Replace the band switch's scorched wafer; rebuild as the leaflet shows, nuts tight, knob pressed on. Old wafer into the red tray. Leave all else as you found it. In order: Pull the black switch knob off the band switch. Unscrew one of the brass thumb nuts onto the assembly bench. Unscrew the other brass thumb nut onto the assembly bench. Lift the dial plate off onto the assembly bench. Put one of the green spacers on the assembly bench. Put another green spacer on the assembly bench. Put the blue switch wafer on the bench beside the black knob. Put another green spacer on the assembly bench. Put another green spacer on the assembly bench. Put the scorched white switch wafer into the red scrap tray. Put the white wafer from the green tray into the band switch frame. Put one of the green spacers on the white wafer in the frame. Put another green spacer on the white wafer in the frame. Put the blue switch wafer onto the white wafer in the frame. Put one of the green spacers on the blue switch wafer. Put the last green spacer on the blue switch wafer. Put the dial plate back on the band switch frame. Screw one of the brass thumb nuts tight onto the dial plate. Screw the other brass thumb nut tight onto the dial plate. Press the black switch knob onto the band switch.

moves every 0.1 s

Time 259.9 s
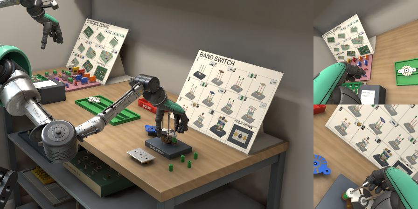C519 R512648607500600500580500561062t515509625i521585626m504585626r487585622l472588610e433628538 L395594702500600501461501408096t515512623i521394624m504394625r487393622l472396602e302567693

Ri500490500m500489500
Rt500504500i500495500m500494500r500495500l500493499
Rt500500499m500499499r500496500
Rt500504499i500497499m500498499r500496500l500495500
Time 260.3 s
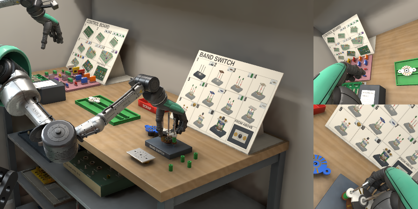C519 R512648607500600500580500561047t515514625i521577626m504576626r487574622l473576609e433628538 L395594702500600501461501408096t515512623i521394624m504394625r487393622l472396602e302567693

Rt500510499i500494499m500497499
Rt500513499
Rm500496499
Rt500512498i500493499m501494499r500498500l500498500
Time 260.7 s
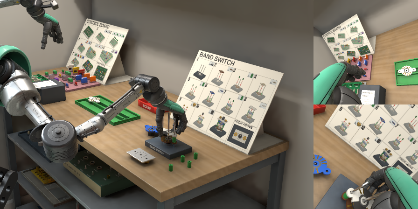C519 R512648607500600500580500561045t515516624i521576626m504576626r487570622l473573610e433628538 L394594702500600501461501408096t515512623i521394624m504394625r487393622l472396602e302567693

hold
hold
R500490500
R500481500
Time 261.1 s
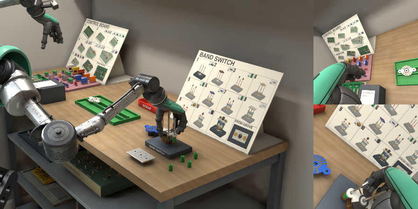C519 R512647607500600500580500560045t515515624i522576625m504575626r488569622l472571609e433627538 L395594702500600501461501408096t515512623i521394624m504394625r487393622l472396602e302567693

R500474501
R500472500
R500471500
R500472500
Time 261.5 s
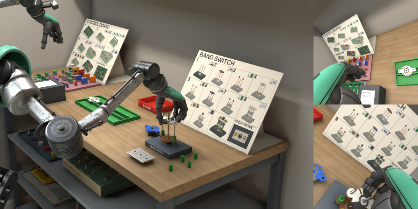C519 R512637607500600501580499560045t515515624i522576625m504575626r488569622l472571609e437625540 L395594702500600501461501408096t515512623i521394624m504394625r487393622l472396602e302567693

R500471500
R500471501
R496471505499501500500
R491471511
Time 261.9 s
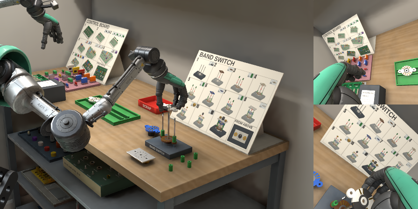C519 R512625607500600501580500560045t515515624i522576625m504575626r488569622l472571609e441620542 L395594702500600501461501408096t515512623i521394624m504394625r487393622l472396602e302567693

R484467520500503500500t501513499m500495499
R478463528500504500500
R474460533500505500500
R472460536500505501500
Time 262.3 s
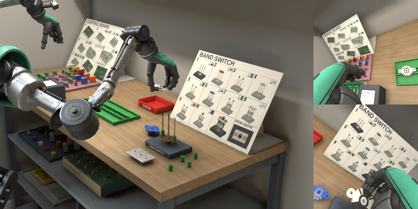C519 R503609618500600500583500556045t515516625i522576625m504576626r488569622l472571609e447613547 L395594702500600501461501408096t515512623i521394624m504394625r487393622l472396602e302567693

R470464539500504501500
R469473541
R469491541500496500500
R472506539500490500500
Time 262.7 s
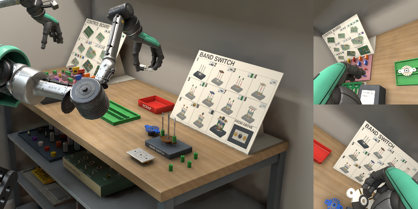C519 R490598635500600500584500554045t515516625i522576625m504576626r487569622l472571609e453601555 L394594702500600501461501408096t515512623i521394624m504394625r487393622l472396602e302567693

R479512530500490500500
R487511519500493501500
R494507509
R498503503501498500500
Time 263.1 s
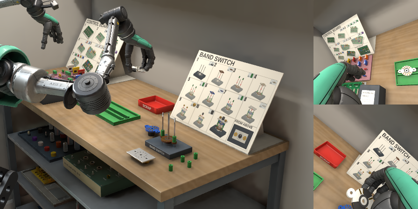C519 R484602644500600499578501563045t515516625i522576625m504576626r488569622l472571609e454598557 L395594702500600501461501408096t515512623i521394624m504394625r487393622l472396602e302567693

hold
hold
Rt502512498i499493499
R500499500
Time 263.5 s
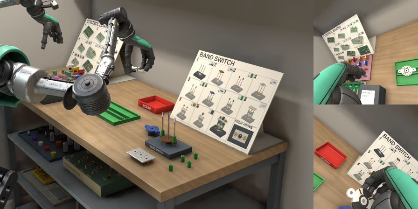C519 R484603644500600500577500563045t515516625i522576625m504575626r487569622l472571609e454599556 L395594702500600501461501408096t515512623i521394624m504394625r487393622l472396602e302567693

hold
Re500504503
hold
Re501507505
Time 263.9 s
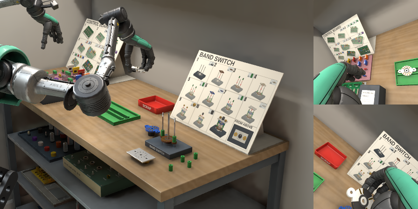C519 R484602644500600500577500563045t517515624i521576625m504575626r487569622l472571609e454600557 L395594702500600501461501408096t515512623i521394624m504394625r487393622l472396602e302567693

Re501508505
Re502509508
Re502508508
Re502511509
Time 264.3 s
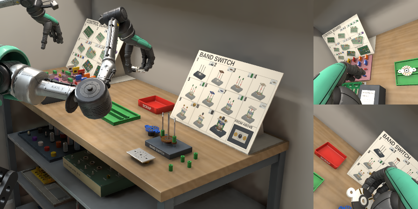C519 R484602644500600500577500563045t517515624i521576625m504575626r487569622l472571609e455604560 L395594702500600501461501408096t515512623i521394624m504394625r487393622l472396602e302568693

R500499501t499512498e501510508
Re501511510
R499499500e501514512
Re501516514
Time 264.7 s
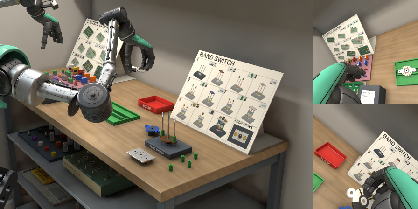C519 R484603644500600500577500563045t515515624i521576625m504575626r487569622l472571609e455609564 L394594702500600501461501408096t515512623i521394624m504394625r487393622l472396602e302567693

hold
hold
hold
hold
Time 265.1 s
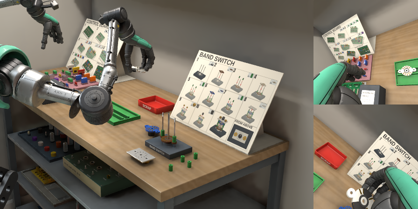C519 R484603644500600500577500563045t515515624i521576625m504575626r487569622l472571609e455611566 L395594702500600501461501408096t515512623i521394624m504394625r487393622l472396602e302567693

B501503505
B505511518
B509520531
B511523535
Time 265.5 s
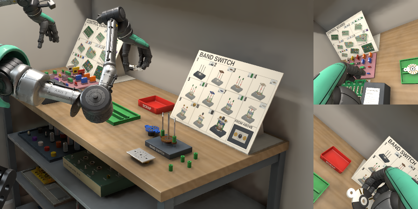C519 R480603653499600501574500567045t515515624i521576625m504575626r487569622l472571609e453611575 L388594707500600501465501406096t515512623i521394624m504394625r487393622l472396602e295567695

B508517526
B504507509
B502500495
B502498489
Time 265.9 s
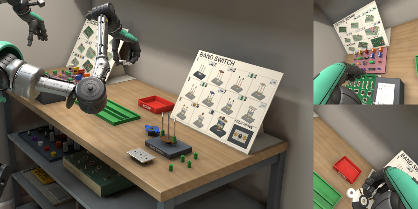C519 R472602665500600500572500570045t515515624i521576625m504575626r487569622l472571609e451611584 L378594715501600500469501405096t515512623i521394624m504394625r487393622l472396602e287567697

hold
hold
hold
hold
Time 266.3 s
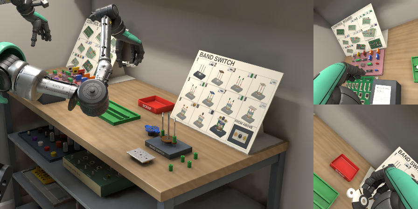C519 R474603663500600500573500569045t515515624i521576625m504575626r487569622l472571609e451611583 L380594714500600501468501405096t515512623i521394624m504394625r487393622l472396602e289567698

hold
hold
hold
R499499501
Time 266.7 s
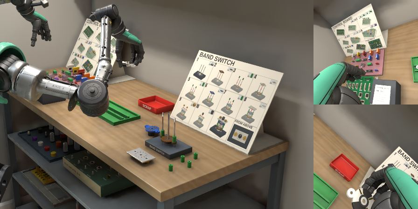C519 R474603663500600500573500569045t515515624i521576625m504575626r487569622l472571609e451611583 L381594714500600501468501405096t515512623i521394624m504394625r487393622l472396602e289567698

hold
hold
hold
R505500509501505501500
